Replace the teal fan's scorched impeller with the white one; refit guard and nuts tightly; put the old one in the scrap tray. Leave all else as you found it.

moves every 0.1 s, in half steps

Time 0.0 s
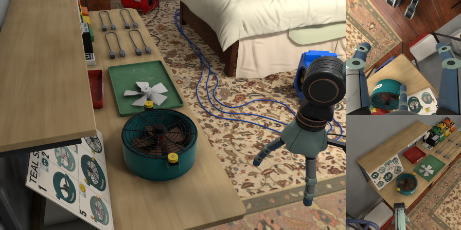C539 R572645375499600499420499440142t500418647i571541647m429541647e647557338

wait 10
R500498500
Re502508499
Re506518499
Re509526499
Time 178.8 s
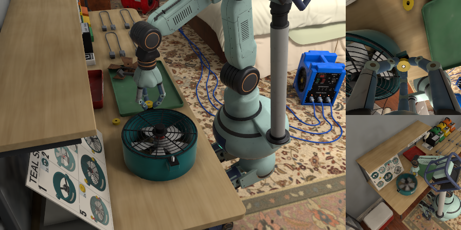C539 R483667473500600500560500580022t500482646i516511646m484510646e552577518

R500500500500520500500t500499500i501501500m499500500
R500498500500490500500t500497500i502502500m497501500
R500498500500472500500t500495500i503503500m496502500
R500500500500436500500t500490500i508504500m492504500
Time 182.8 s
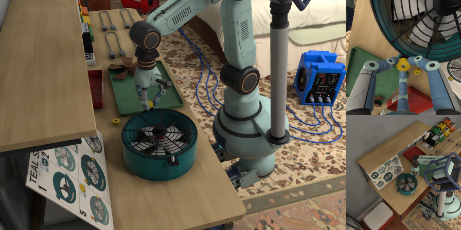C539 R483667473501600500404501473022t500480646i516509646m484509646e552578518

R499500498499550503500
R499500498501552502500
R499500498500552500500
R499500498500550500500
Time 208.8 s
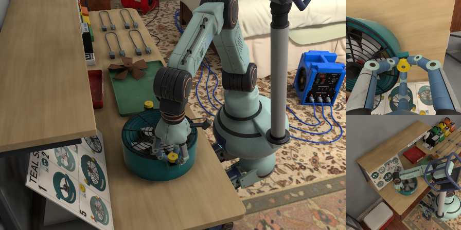C539 R504667409502600503451504413022t500481646i517507645m483510646e537590485

R497498499498620501500
R497498499498618501500
R496498500498620501500
R496498500498620501500
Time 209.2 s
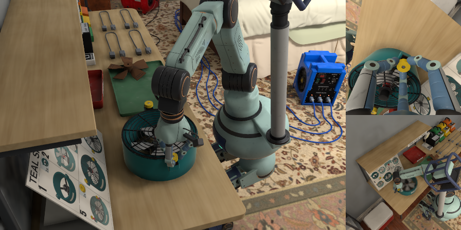C539 R504667409504600501404504473022t500482646i517508645m482509646e537590486

R496498500498620501500i475493486m523482484
R497498502498618501500
R498498501498620501500
R498500501500620500500
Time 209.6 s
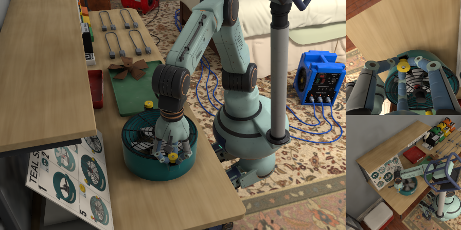C539 R504667409503600497419504558022t500482646i516510645m481507646e538589488

R499498503500620500500i478488486m525486484
R499498503499620503500i479486486m526488484
R501498502499610503500t500515492i484489490m521491489
R501498502500568500500t500505498i494497497m507497497
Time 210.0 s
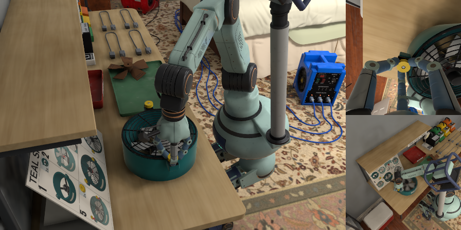C539 R503667409500600496503504600022t500482646i515511645m480506646e539588489

R501498502500522500500t500499500i500501500m499500500
R500498500500490500500t500497500i502503500m497500500
R500498500500470500500t500496500i503503500m496501500
R500500500500436500500t500491500i508504500m494506500
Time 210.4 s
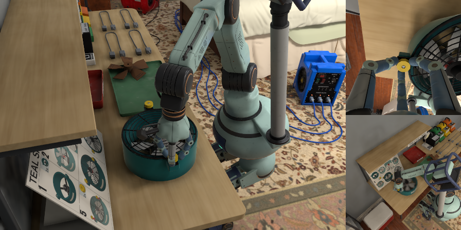C539 R503667409500600496507504600027t500479646i517513646m478507646e539588489

R500500500500406500500m496507500
R500500500500392500500i506501501m498506500
R500500500502388499500
R500500500502386499500
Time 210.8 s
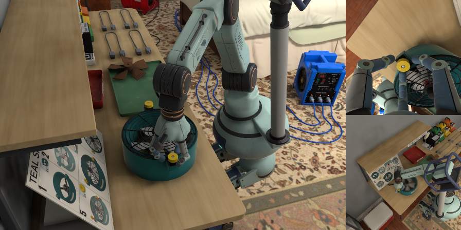C539 R503667409502600497432504573042t500471646i525515646m474514646e538588488

R499500498500388500500m500501500
R500500500500386500500
R500500500502388499500
R500500500502388499500
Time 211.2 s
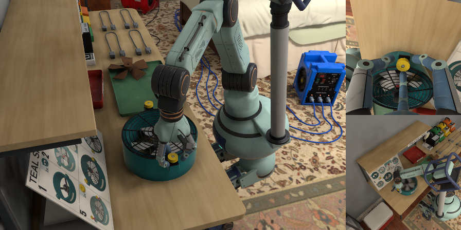C539 R503667409503600500400503498043t500471646i525515646m474515646e537589487

R500500500502388499500
R500500500502386499500i501500500
R499500498501386497500
R499500498501386497500
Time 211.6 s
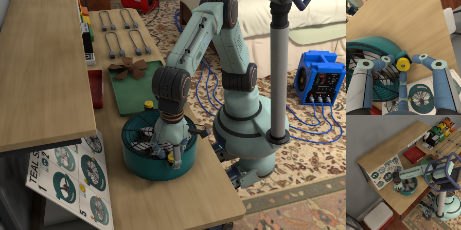C539 R503667409503600503436504424043t500471646i526515646m474515646e537590485

R500500500500388500500
R503500501500388500500
R503500501500386500500t500504500i496497500m504498500
R500500500502386499500
